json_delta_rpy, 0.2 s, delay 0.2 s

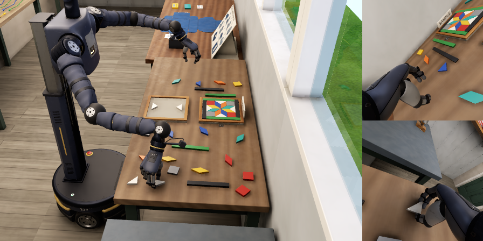R 513 -641 15, 1 0 -100, -36 -93 0, 24, tips 14 23 125, 24 69 125, 6 55 125, -9 40 64, -21 39 57. L 620 302 112, 1 0 -100, -97 26 -1, 42, tips 15 -18 124, 24 -75 125, 6 -75 125, -10 -40 66, -22 -39 59. Base. Camera 689 -1705 1095, -5 81 -58, 100 6 0

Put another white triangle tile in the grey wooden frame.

{"right": {"position": {"x": 0.2, "y": -0.2, "z": 8.3}, "grip": 0.08, "little": {"little_x": -0.2, "little_y": 1.0, "little_z": -0.5}}, "left": {"grip": 0.44}}
